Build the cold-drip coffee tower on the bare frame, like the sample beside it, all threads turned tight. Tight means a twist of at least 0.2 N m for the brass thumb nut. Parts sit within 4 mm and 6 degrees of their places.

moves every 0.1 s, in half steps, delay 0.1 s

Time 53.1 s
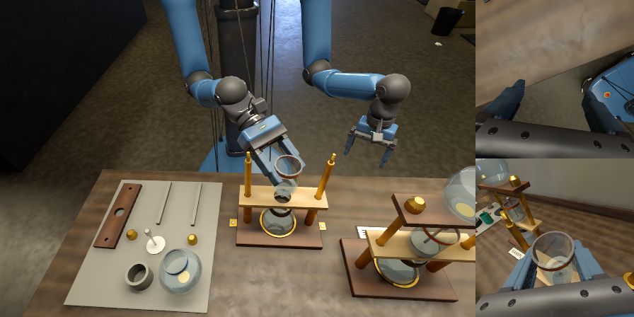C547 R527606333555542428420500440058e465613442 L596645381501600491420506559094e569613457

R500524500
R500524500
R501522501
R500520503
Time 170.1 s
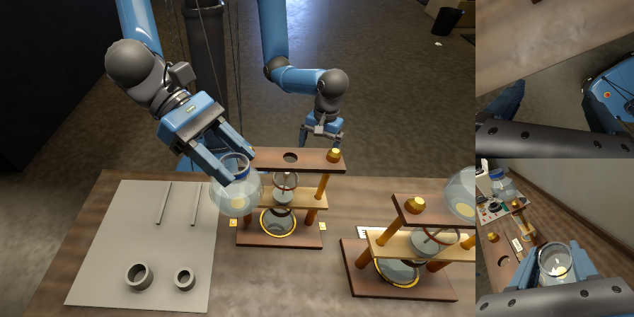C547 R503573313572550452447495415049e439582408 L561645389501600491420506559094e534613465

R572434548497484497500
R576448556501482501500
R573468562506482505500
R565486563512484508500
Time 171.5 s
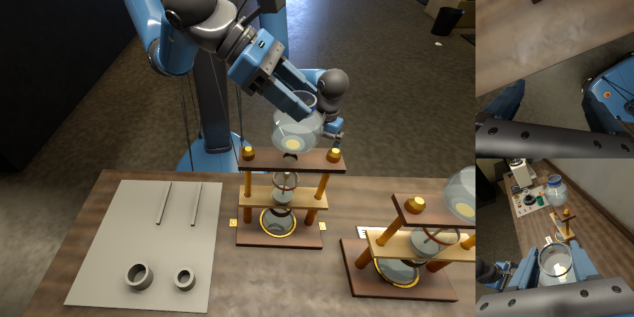C547 R529561334577557472466500406049e453574409 L561645389501600491420506559094e534613465

R500522500
R500520500
R499520501
R500518503
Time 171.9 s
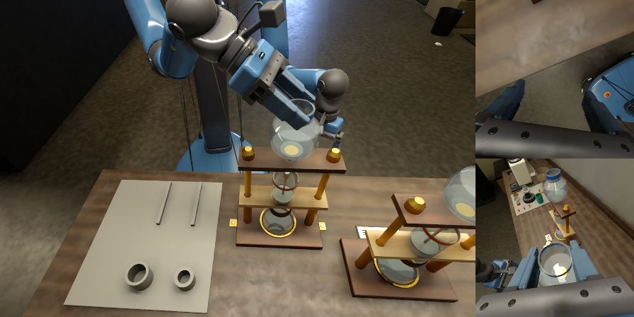C547 R529566334577558473466501406049e453576410 L561645389501600491420506559094e534613465

R500518503
R499516501
hold
R500502500
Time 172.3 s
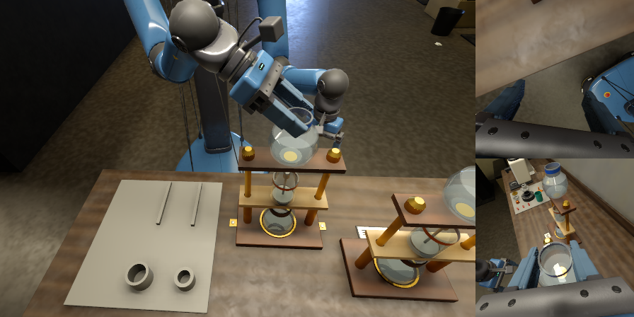C547 R529570334577558473466501406049e452578411 L561645389501600491420506559094e534613465

hold
hold
R499500501500500500517
hold
hold
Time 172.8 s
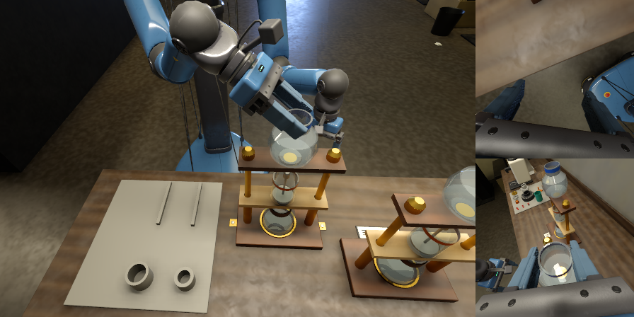C547 R529570334577557472466500406053e452578411 L561645389501600491420506559094e534613465

R500500500
hold
hold
R495492503
R482480508
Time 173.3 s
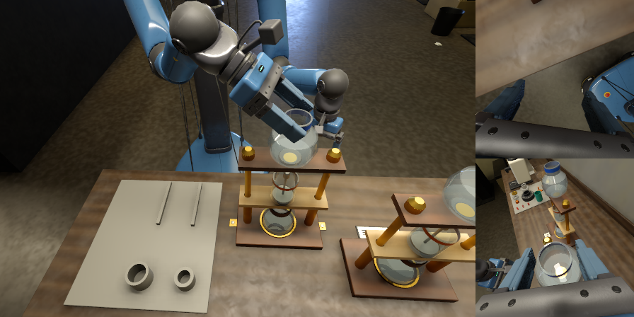C547 R529570334577558472466500406066e452578411 L561645389501600491420506559094e534613465

R468466512
R456454517
R452454524500500500528
R454464531
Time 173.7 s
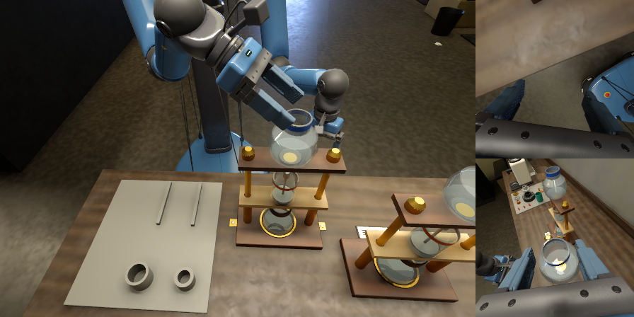C547 R521562337577557472466500406066e449579410 L561645389501600491420506559094e534613465

R459480544
R464496556
R466506566
R466508569
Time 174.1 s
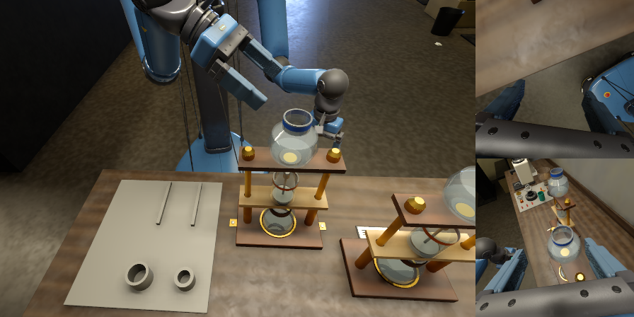C547 R512559348577557472466500406094e445586414 L561645389501600491420506559094e534613465

R470506561
R479506545
R489504528
R495502512
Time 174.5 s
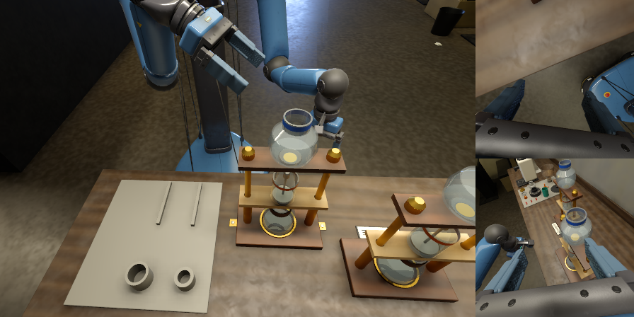C547 R507560360577557472466500406094e443591418 L561645389501600491420506559094e534613465

hold
hold
hold
hold
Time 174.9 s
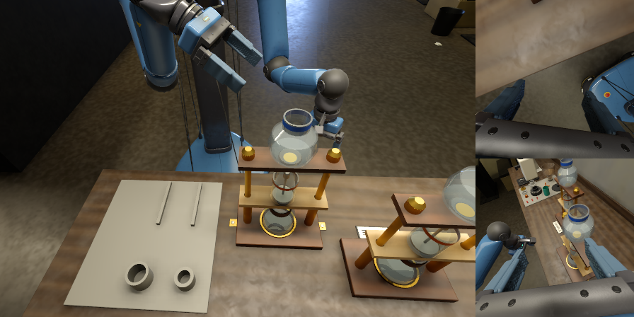C547 R506560360577558472466500406094e443592419 L561645389501600491420506559094e534613465

hold
hold
hold
hold
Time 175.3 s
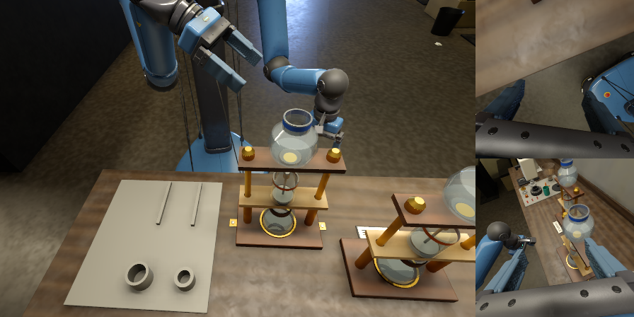C547 R506560360577558472466500406094e443592419 L561645389501600491420506559094e534613465

hold
hold
hold
hold
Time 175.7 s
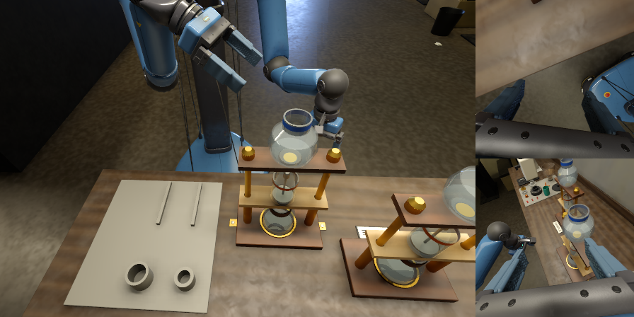C547 R506560360577558472466500406094e443592419 L561645389501600491420506559094e534613465

done
